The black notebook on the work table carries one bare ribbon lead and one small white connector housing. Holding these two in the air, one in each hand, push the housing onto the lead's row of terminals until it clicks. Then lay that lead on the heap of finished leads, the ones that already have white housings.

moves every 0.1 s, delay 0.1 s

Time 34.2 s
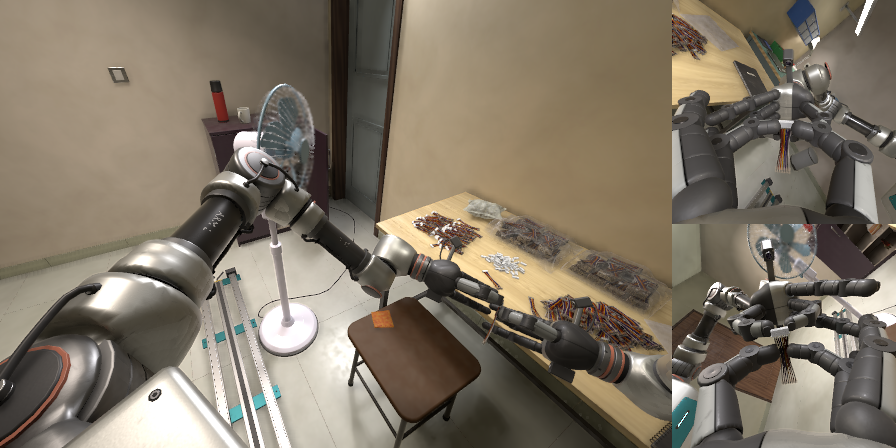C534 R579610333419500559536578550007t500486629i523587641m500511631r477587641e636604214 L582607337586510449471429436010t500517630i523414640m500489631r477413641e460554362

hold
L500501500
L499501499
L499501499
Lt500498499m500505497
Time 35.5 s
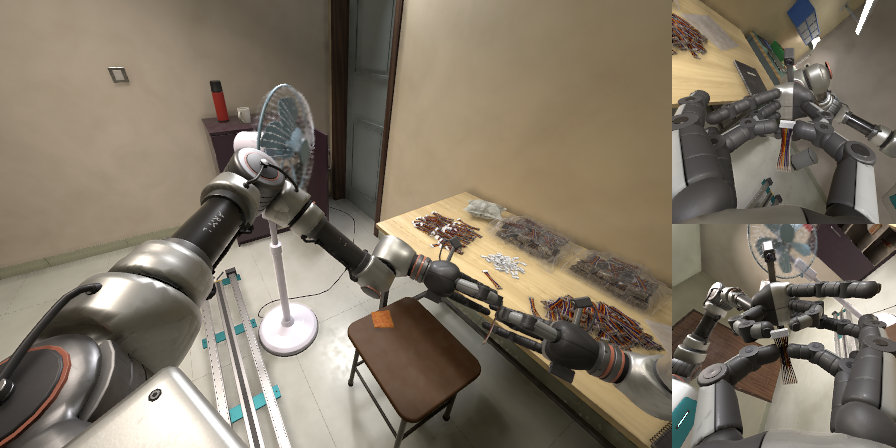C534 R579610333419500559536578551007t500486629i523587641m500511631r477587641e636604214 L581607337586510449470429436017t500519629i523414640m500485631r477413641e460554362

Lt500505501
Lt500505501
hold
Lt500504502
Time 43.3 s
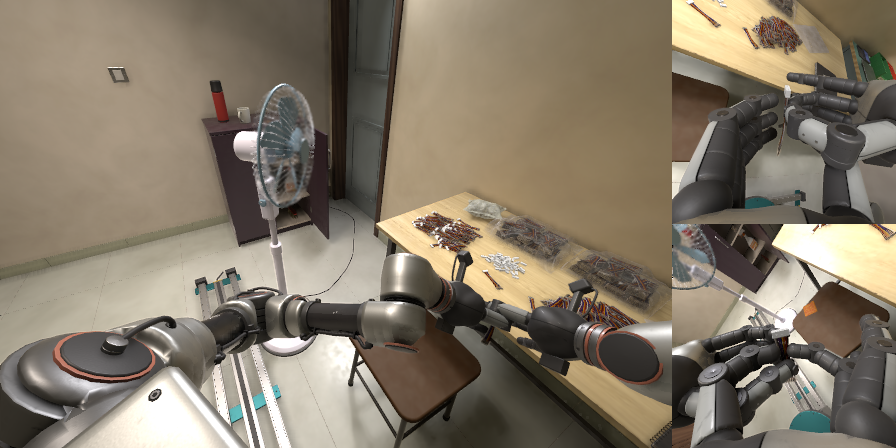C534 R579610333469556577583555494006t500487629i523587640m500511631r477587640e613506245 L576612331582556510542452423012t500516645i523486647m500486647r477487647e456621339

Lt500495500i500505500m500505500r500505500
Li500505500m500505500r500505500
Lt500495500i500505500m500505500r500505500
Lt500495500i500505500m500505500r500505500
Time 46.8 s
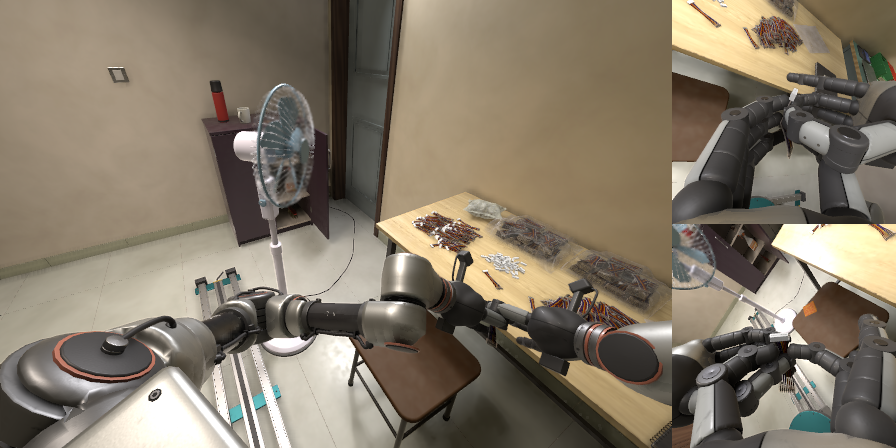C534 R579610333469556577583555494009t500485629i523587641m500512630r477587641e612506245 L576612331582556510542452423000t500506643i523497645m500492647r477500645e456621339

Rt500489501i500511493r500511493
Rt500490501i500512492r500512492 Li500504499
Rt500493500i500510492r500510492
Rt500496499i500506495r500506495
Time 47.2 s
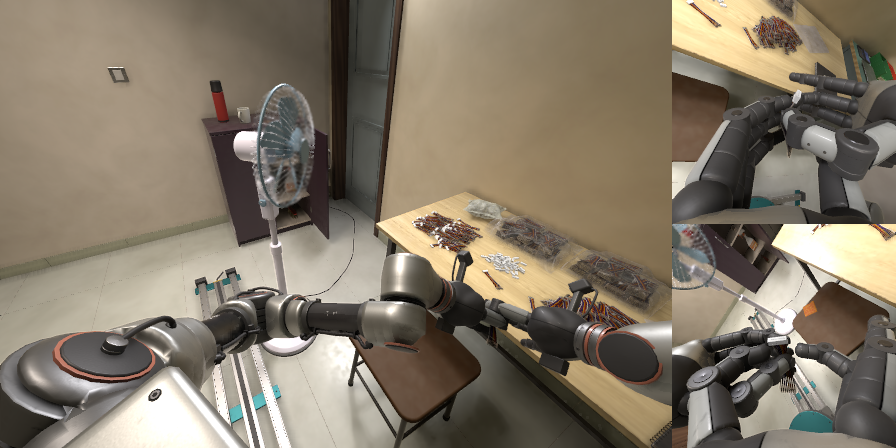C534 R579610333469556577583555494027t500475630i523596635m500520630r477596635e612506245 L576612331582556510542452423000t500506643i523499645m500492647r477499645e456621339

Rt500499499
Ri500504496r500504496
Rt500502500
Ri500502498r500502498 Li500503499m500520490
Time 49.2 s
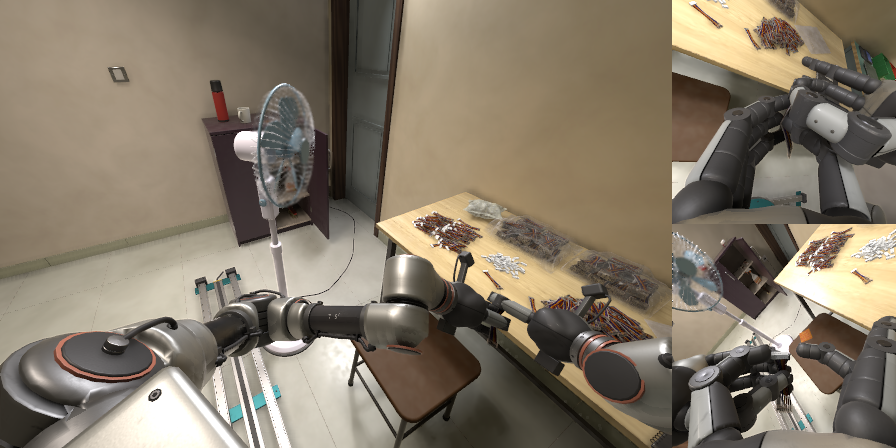C534 R584606336481540590586550495026t500477629i523599632m500521631r477599632e610507248 L577612331582556512543453423000t500506643i523499645m500492647r477499645e458623337

R510505501510500503500e533531490 L510508501504496502500e516512486
R511506501510500503500e540539484 L510509501504495502500i500502499m500522488e517511486
R513506500510501503500e538541482 L511509500504495502500e515510486
R511506501510500503500e533541482 L510508500504496502500e515509485
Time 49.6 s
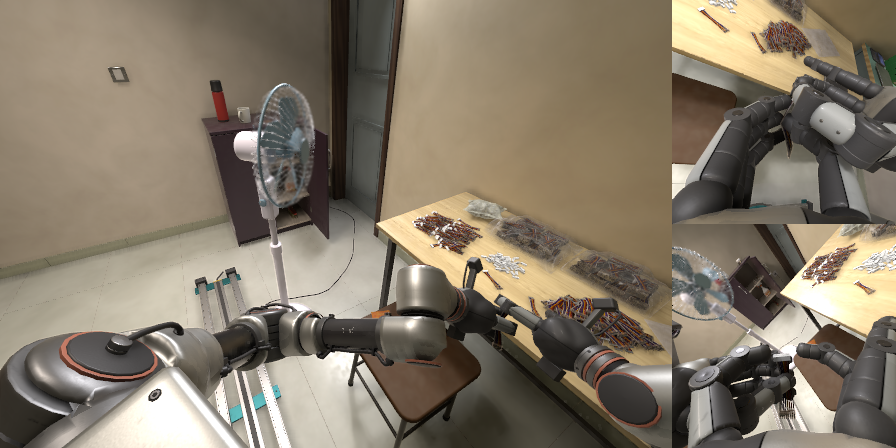C534 R588608337480527594584554502026t500477629i523599632m500521631r477599632e623520244 L581616331580558519549458423000t500506643i523499645m500492647r477499645e464628332

R508505501508500503500e525535484 L507506500504497501500e513509486
R507503500506500503500e517527487 L505505500503497501500e510508488
R504501500504500501500e510515492 L503503500e506504493
Re503506498 Le502501497
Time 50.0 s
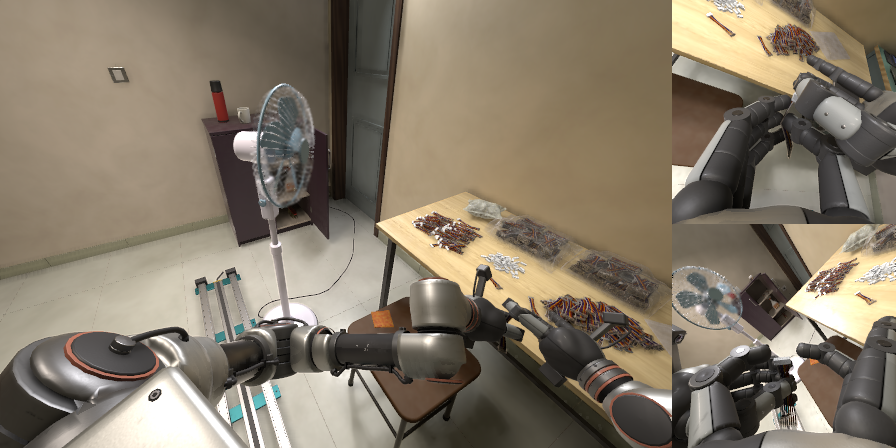C534 R592610337480515597582557508026t500477629i523599632m500521631r477599632e634534238 L584619332577558526553463424000t500506643i523499645m500492647r477499645e469631326

hold
hold
hold
hold
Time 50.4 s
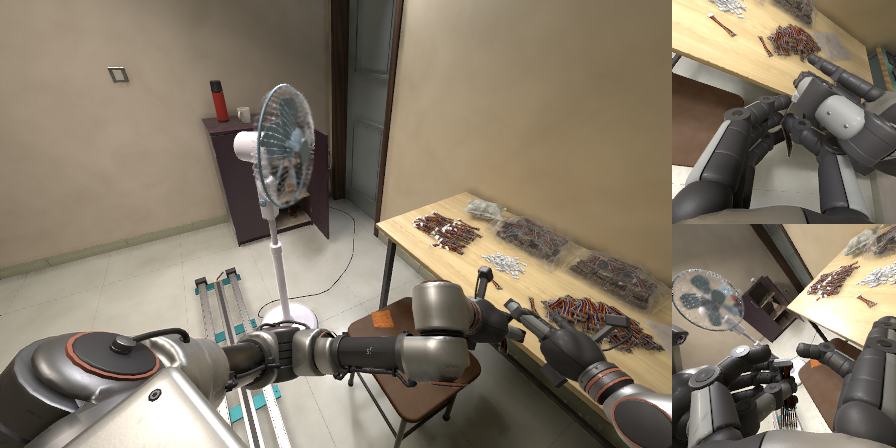C534 R592610337480513597582557509026t500477629i523599632m500521631r477599632e635536237 L585619332577558527554464424000t500506643i523499645m500492647r477499645e470632325

R499500501500499499500t500505500i500503497m500495500r500503497
R498500502500497498500t500511500m500490500e504504495
R498500502501497498500t500503499i500503498m500494498r500503498e506508493 Lt500486493m500523487
R499500501501498498500t500499500i500504496m500499500r500504496e506507493
Rt500502500m500497500e505506494
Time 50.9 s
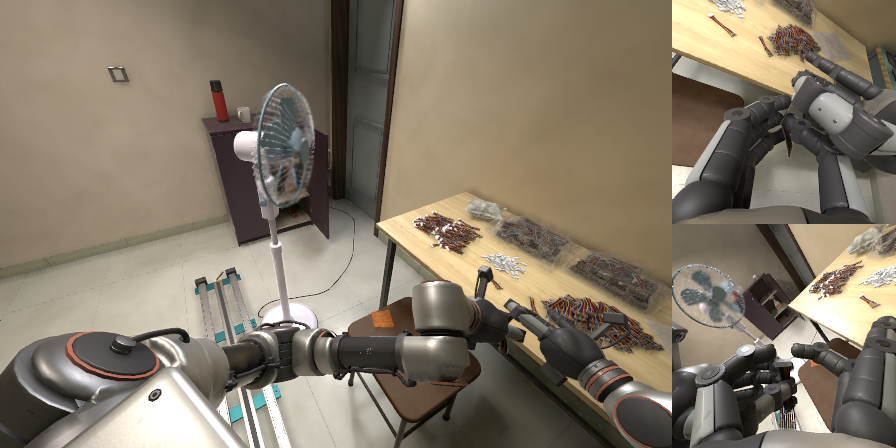C534 R591610338477513596583555512013t500483629i523599633m500514630r477599633e636537236 L585619332577558527554464424000t500506643i523499645m500492647r477499645e470632325

Rt500502500
Rt500504500e504506495
Rt500501499e505509494
Rt500507496i500498502m500490494r500498502
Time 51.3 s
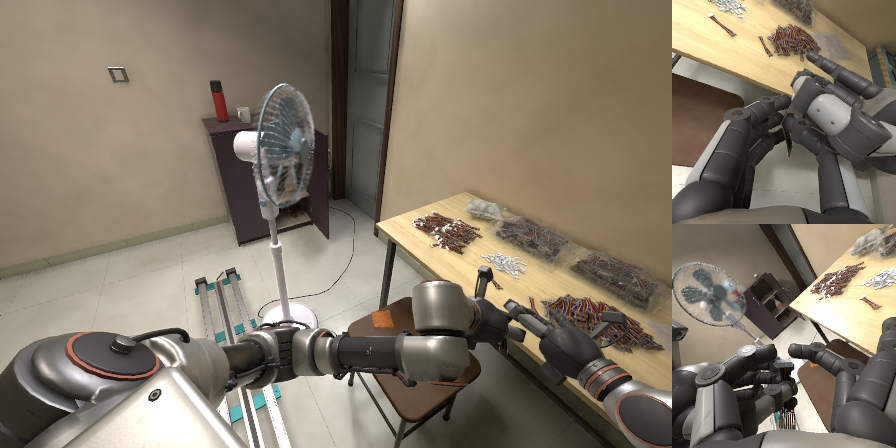C534 R591610338477513596583554513010t500484629i523602629m500512630r477602629e638540234 L585619332577558527554463424000t500506644i523499645m500492647r477499645e470632325

Rt500502500i500500501m500499500r500500501e503506496
Rt500502499i500499501m500496499r500499501e505507493
Rt500506497i500495504m500492496r500495504
Rt500501501i500501499m500503502r500501499e502503497
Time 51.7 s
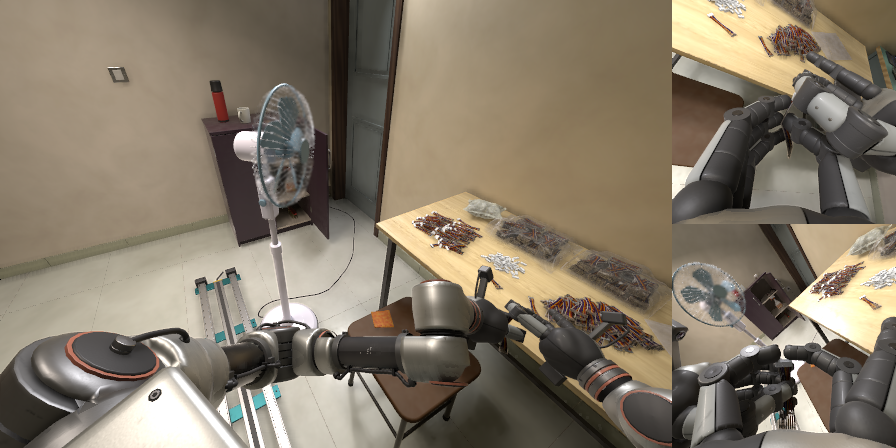C534 R591610338477513596583554513002t500487628i523602630m500507629r477602629e640543232 L585619332577558527554464424000t500506644i523499645m500492647r477499645e470632325

hold
hold
Rt500499501i500501499
R499501500
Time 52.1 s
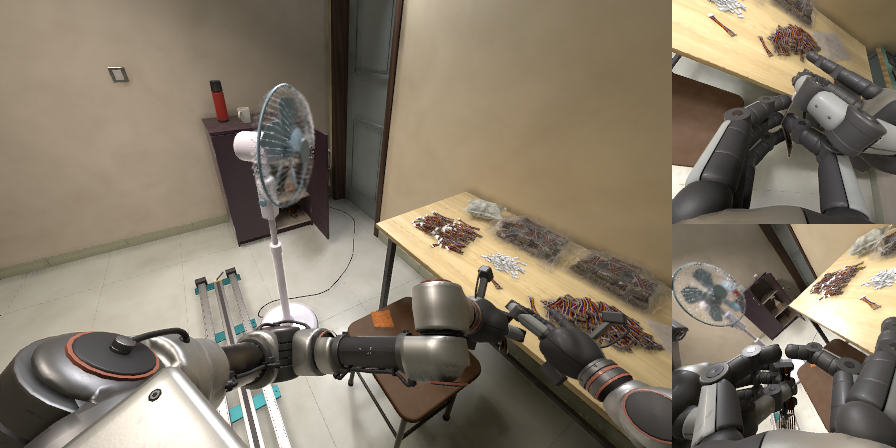C534 R591610338477513596583554513003t500488628i523602629m500509630r477601631e640544231 L585619332577558527554464424000t500506644i523499645m500492647r477499645e470632325

R498503499
R497504499
R497505499
R497506498
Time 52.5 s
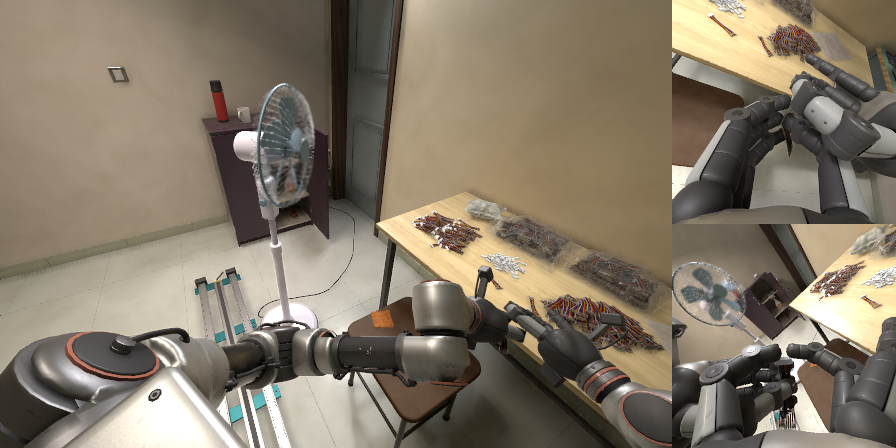C534 R591611338477513596583554513004t500488629i523602629m500510631r477602630e640544231 L585619332577558526554464424000t500506644i523499645m500492647r477499645e470632325

Lt500484492
Lt500482490i500504498m500525485r500503498
Lt500480488i500506497m500526484r500504497
Lt500479488m500527484r500505498
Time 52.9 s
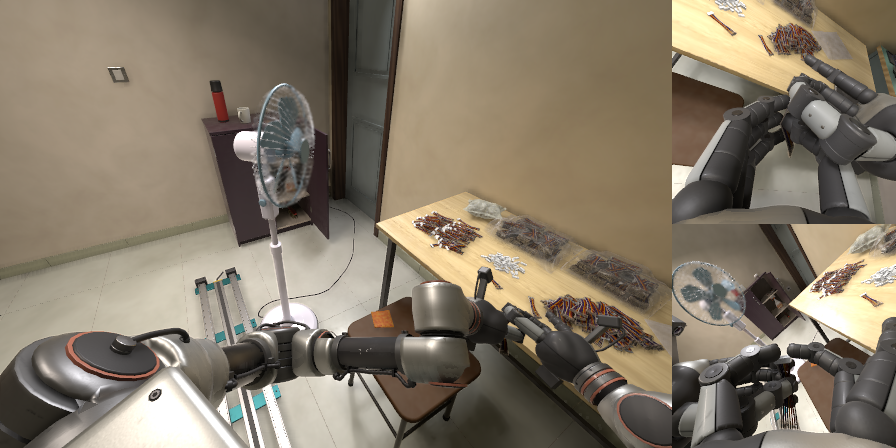C534 R590612338477513596583554513006t500487629i523602629m500511631r477602630e640545232 L585620331577559526554464424000t500506643i523498646m500492647r477500645e470632325

Lm500527483r500504498
hold
hold
Rt500501499
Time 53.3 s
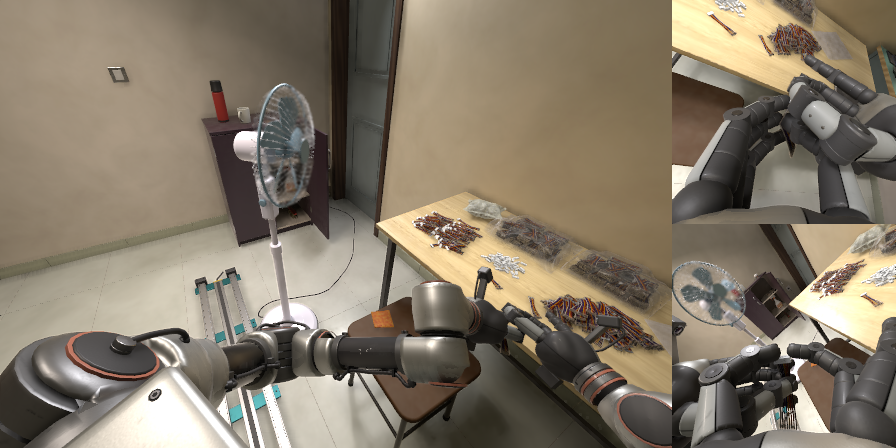C534 R590612338477513596583554513006t500487629i523602629m500511631r477602630e640545232 L585620332577559526554464424000t500505643i523499645m500492647r477501645e470632325

hold
R499503499
R498505498 Lm500529482r500503499
R498506498t500502499
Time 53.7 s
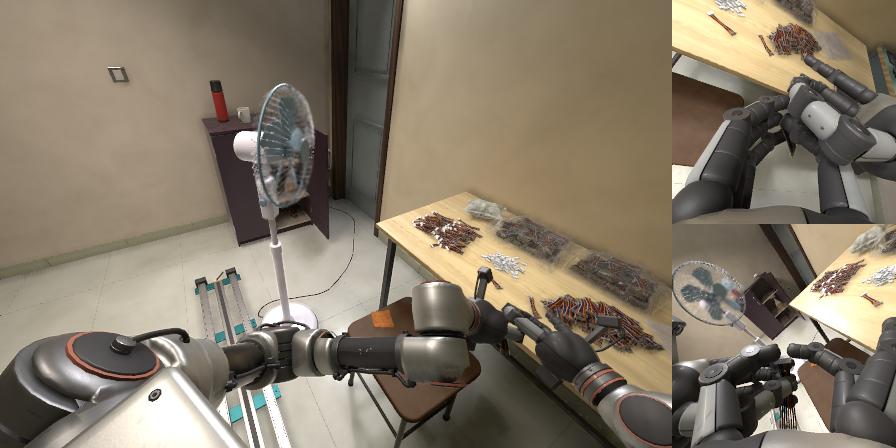C534 R590612338477513596583554513006t500487629i523602629m500511631r477602630e640545232 L585620332577559526554464424000t500505643i523499645m500491647r477501645e470632325

R498507498m500500499
R498507497
hold
Rm500499500
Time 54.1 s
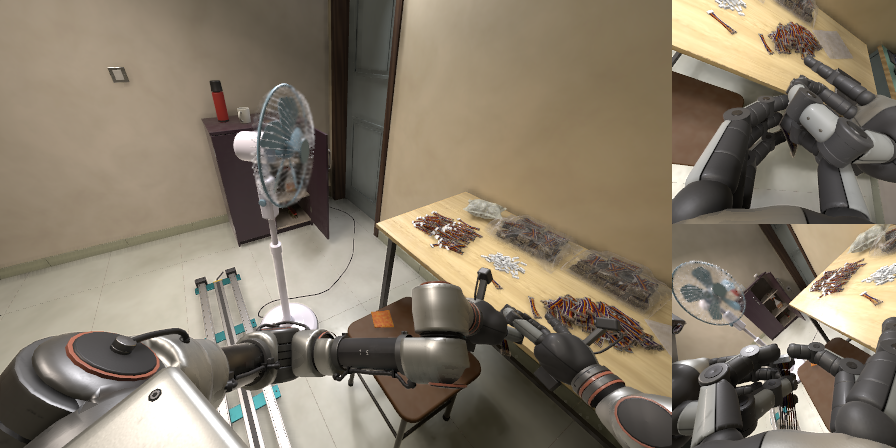C534 R590613337477513596583554513006t500487629i523602629m500511630r477602630e640546232 L585620331576559526554464424000t500505643i523498645m500491647r477501645e469632325

Rt500503499
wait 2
R498506498
R498508497t500504498
R498509497 Lt500481489m500530481r500501499
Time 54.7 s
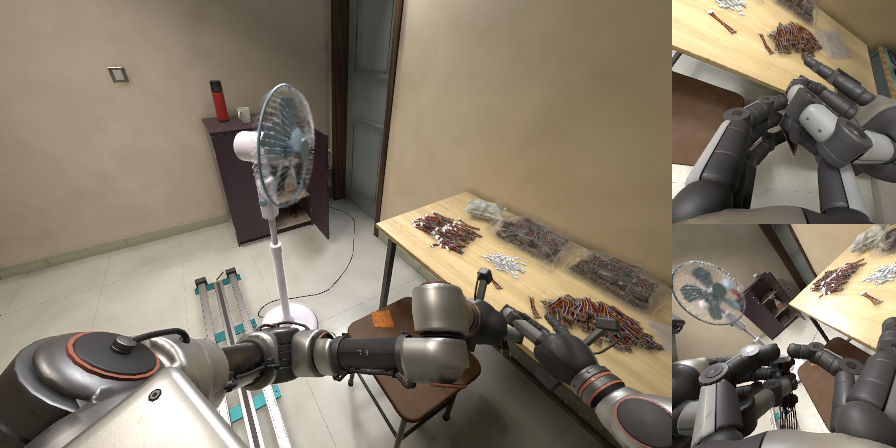C534 R590613337477513596583554513006t500487630i523602629m500511631r477602630e640546232 L585620331576559526554464424000t500505643i523498645m500491647r477501645e469632325

R498509496
hold
Lt500478485i500511493m500518492r500509494
Rt500505497
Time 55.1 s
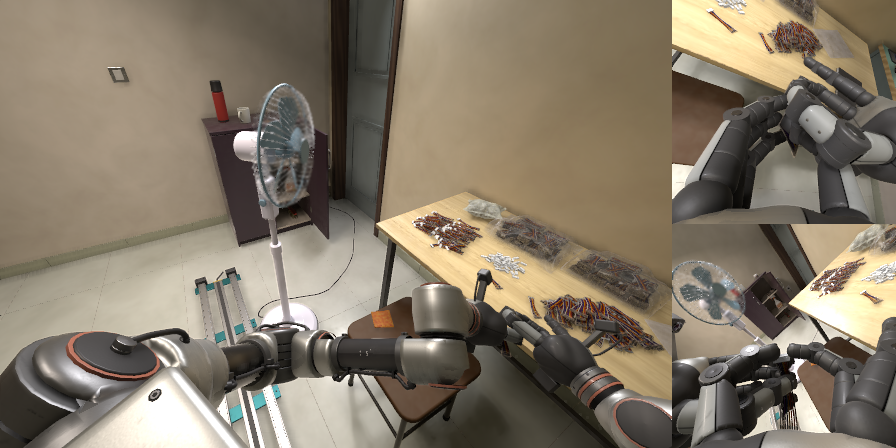C534 R590614337477513596583554513006t500487630i523602629m500511631r477602630e640547232 L585621331576559526554464424000t500505643i523498645m500491647r477501644e469632325

hold
Lt500482489i500514493m500522490r500505498
Lt500483490i500516492m500523489r500503499
hold
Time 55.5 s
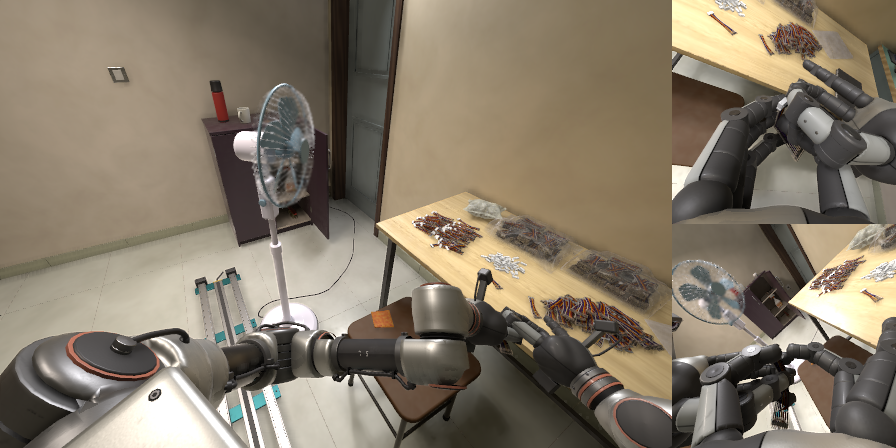C534 R589614337477514596583555512004t500488629i523602629m500510631r477602630e640547232 L585620331577559527554464424000t500501641i523496646m500489648r477504642e469632325

R499504498
R500502499
R501498500
R503495501t500502499
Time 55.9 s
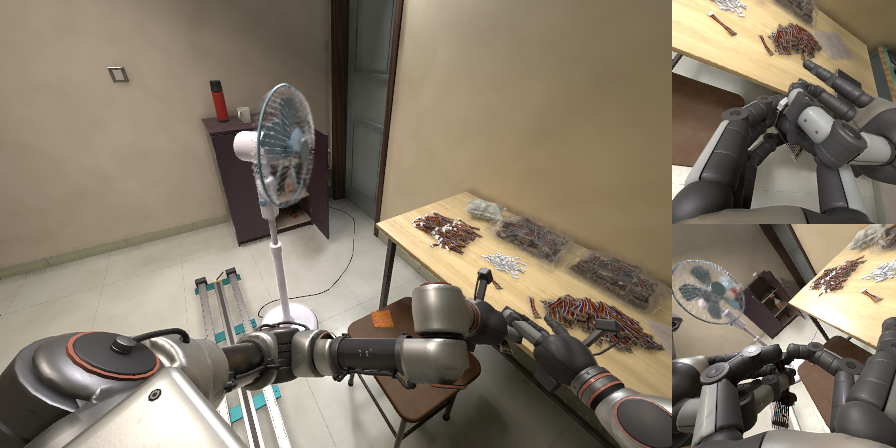C534 R590614337477514596583555512003t500489628i523602629m500510631r477602630e640547232 L585620332577558527554464424000t500501641i523497646m500489648r477504643e469632325

R503493502
R503492502 Lt500486491i500514492r500502498
R501492502t500499500 Lt500491495i500510494m500520491r500499500
R500494501t500498501
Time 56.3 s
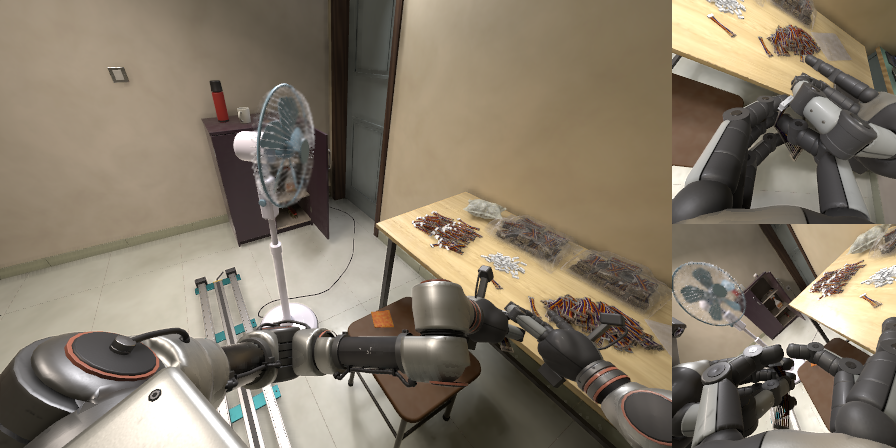C534 R591610338477513596583554512002t500491627i523602629m500510631r477602630e640545231 L585619332577558527554464424000t500502641i523498645m500489648r477503643e470632325

Li500509495r500501500
R500499500t500498501
hold
hold
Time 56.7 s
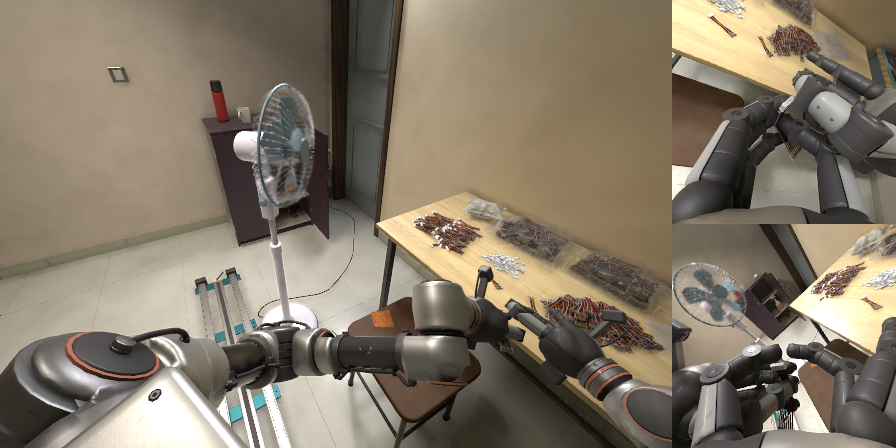C534 R591609338477513596583554513004t500489628i523602629m500510631r477602630e640544231 L585619332577558527554464424000t500502641i523498645m500489648r477502644e470632325

hold
R500500501501498500500
R499500501502495500500
R499500501503491499500
R499499502505488499500
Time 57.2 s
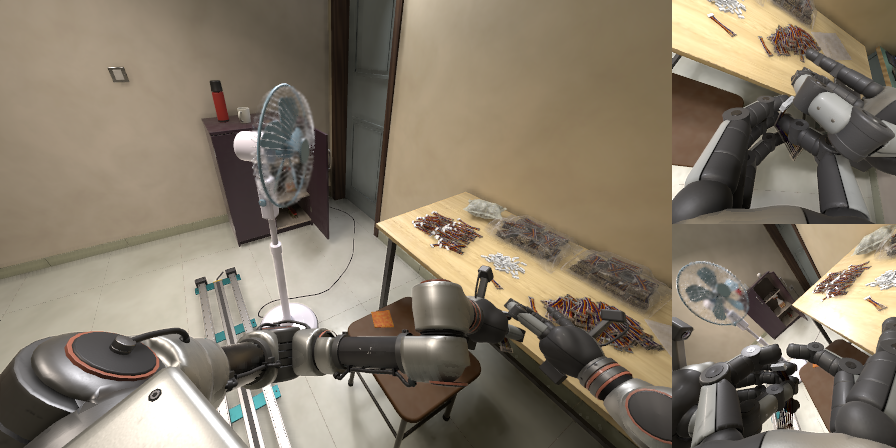C534 R590609338473512596583554516004t500488628i523602629m500510630r477602630e641545229 L585619332577558527554463424000t500502641i523498645m500489648r477502644e470632325

R499500503506486499500e512538477
R500500502506485498500
R502500502506486498500
R501500502506486498500 Lt500491496m500521490
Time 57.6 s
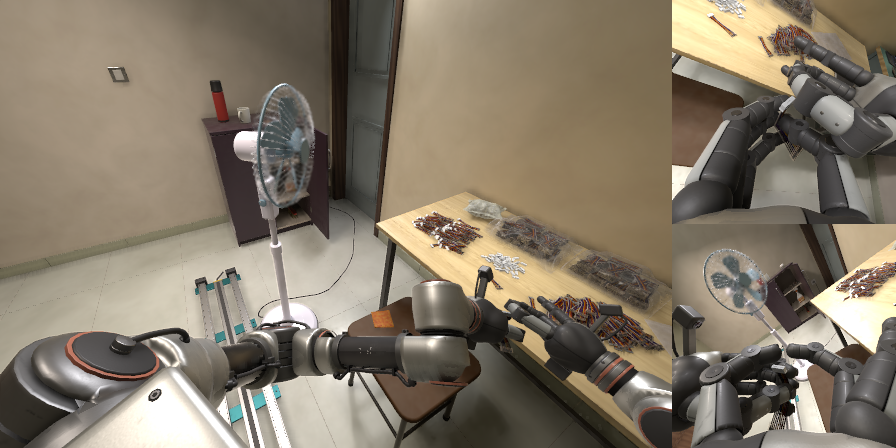C534 R589609339455506589579550537004t500488628i523602629m500510630r477602630e645559222 L585619332577558526554464424000t500502641i523498645m500489648r477502644e470632325

R499500502506485498500
R497500502507485499500
R496500502507485499500
R497500502506484498500e491498524
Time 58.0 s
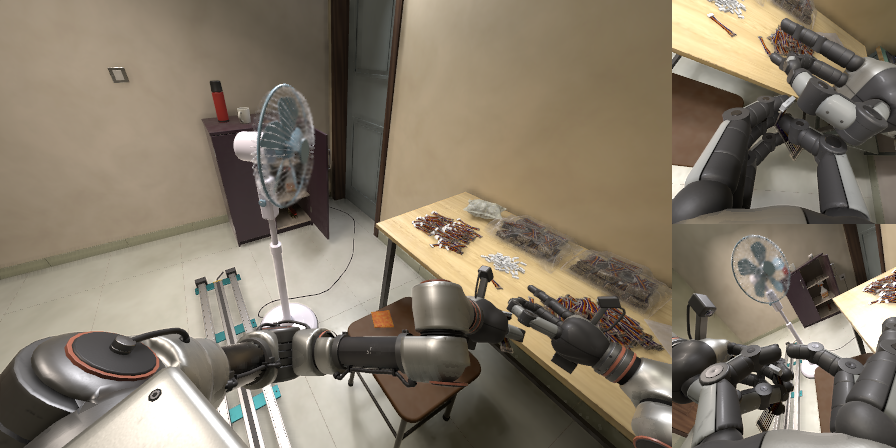C534 R589609340437500578570543557004t500488628i523602629m500510630r477602630e644565223 L585619332577558527554464424000t500503642i523498645m500489648r477503644e470632325

R497500501506484498500e491503520
R497501501506485499500e491511518
R498501502506485499500
R498501502506485498500
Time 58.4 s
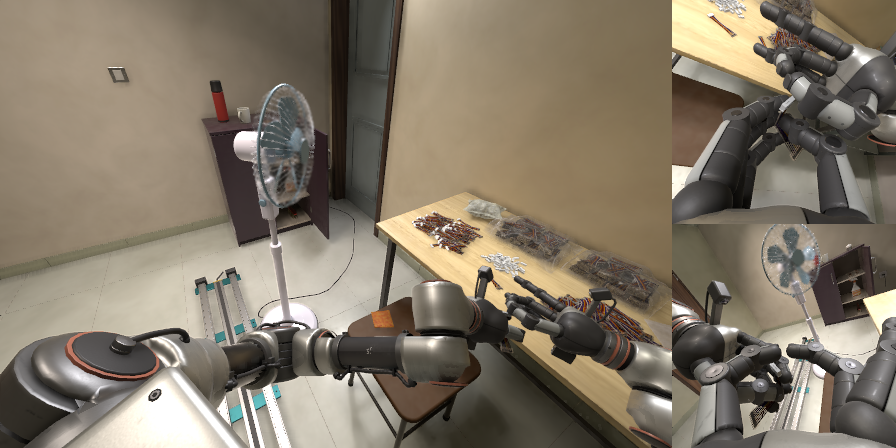C534 R587608340421496561555536575004t500488628i523602629m500510630r477602630e641566233 L585619332577558527554464424000t500503642i523498645m500489648r477503644e470632325

R497501501506486498500
R497501500505488499500e488513517
R498502500503492500500
R500502500502496500500e495510506
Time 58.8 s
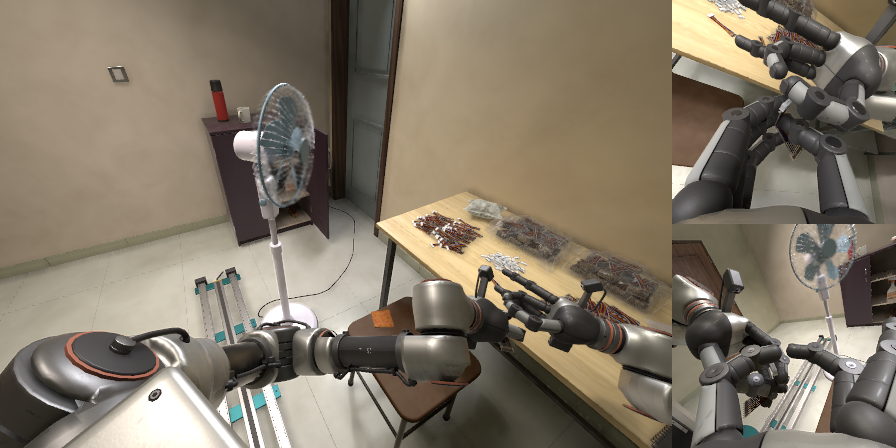C534 R586609340410493542539528588004t500488628i523602629m500510630r477602630e635570242 L585619332577558527554463424000t500503642i523498645m500489648r477503644e470632325

hold
R500500501 Lt500491496i500508496m500521489
R499500500500500500500
hold
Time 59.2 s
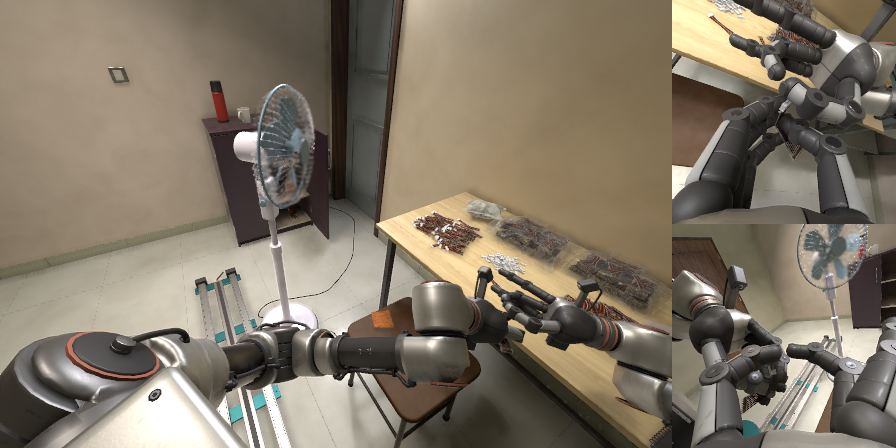C534 R586610340408493539536526590004t500488628i523602629m500510630r477602630e634573243 L585619332577558527554464424000t500503642i523498645m500489648r477503644e470632325

hold
hold
R500503500
R499507499
R499508498
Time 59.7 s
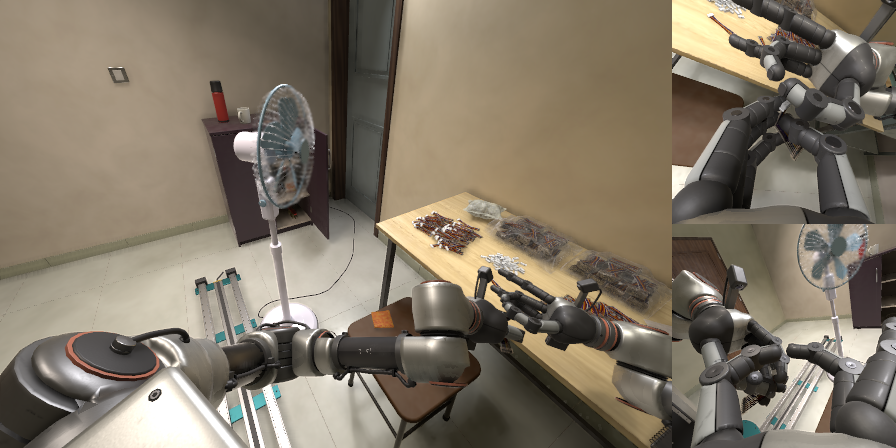C534 R586610340408493539536526590004t500488628i523602629m500510630r477602630e634573243 L585619332577558527554464424000t500503642i523498645m500490648r477503644e470632325

R499507499
R499506499 Lm500522488
Lt500490495i500509495m500523488
Lt500488494i500511494m500524487r500503498
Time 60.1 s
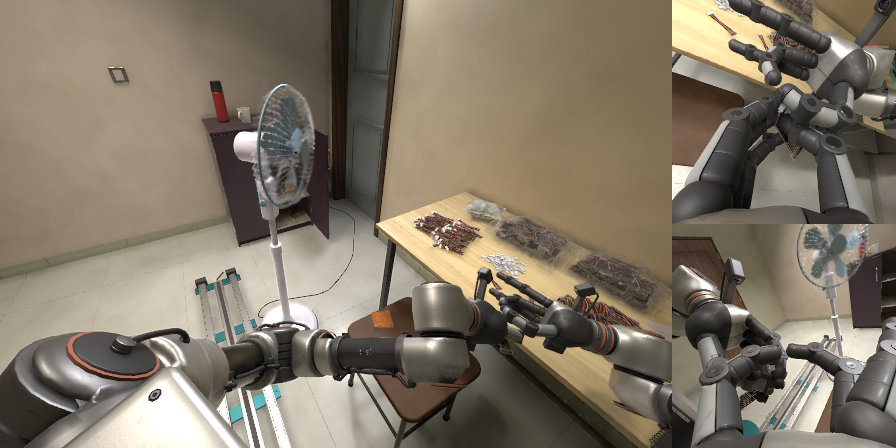C534 R585613340408493539536526590004t500488629i523602629m500510630r477602630e633575244 L585620332577559526554464424000t500503642i523498645m500490648r477503644e469632325

Rt500499501 Lt500485492i500512493m500526486r500504497
R499503499 Lt500484491i500513493m500526485r500505497
hold
Lm500527485
R499505498
R499506497
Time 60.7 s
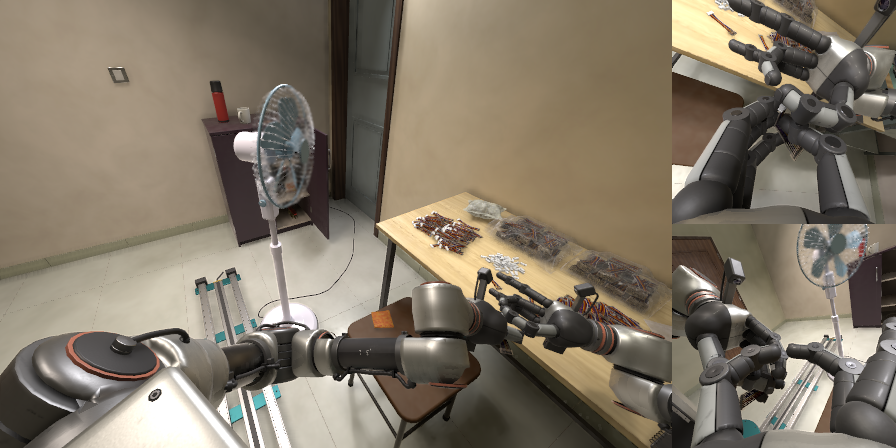C534 R585613340408493539536526590005t500488629i523602629m500510630r477602630e633574244 L585620331577559526554463424000t500502642i523498645m500490648r477503643e469632325

R498507497
R498508497
L500495501
hold
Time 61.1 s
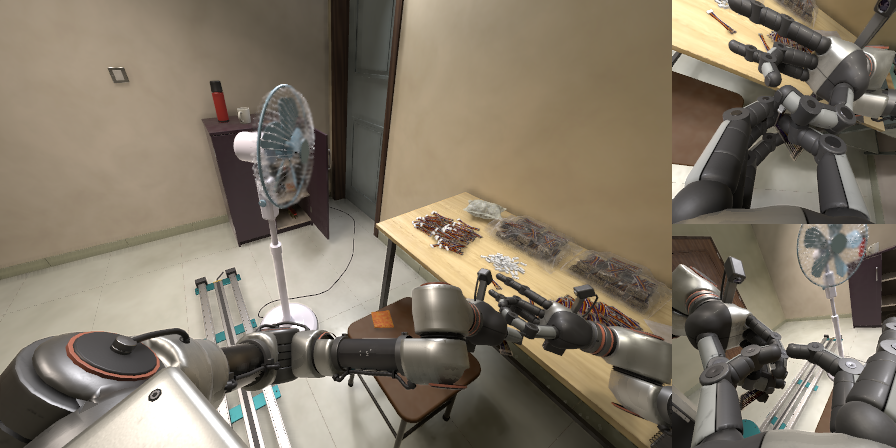C534 R585613340408493539536526590005t500488629i523602629m500510630r477602630e633575243 L585621331576559526554464424000t500502642i523498645m500490648r477503643e469632325

Lt500485492m500527484r500504498
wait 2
R499507498
R498509497
R498510496
